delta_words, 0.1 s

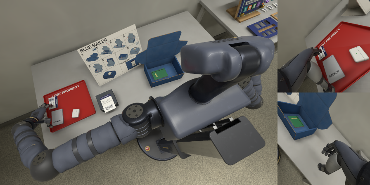R 498 713 539, 0 100 0, -69 0 72, 38, tips 15 20 124, 21 73 125, 4 73 125, -12 74 122, -27 76 109. L -569 806 170, 0 100 0, 29 0 -96, 96, tips 16 22 117, 21 -116 118, 4 -117 119, -12 -117 116, -28 -111 97. Base. Camera 880, -1 92 38, 100 1 0

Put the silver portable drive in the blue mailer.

R right 0 open 1t501500500i500500499m500499500l500500500 L down 1 tipaway 0t500498501i500503502m500503502r500502501l500499500
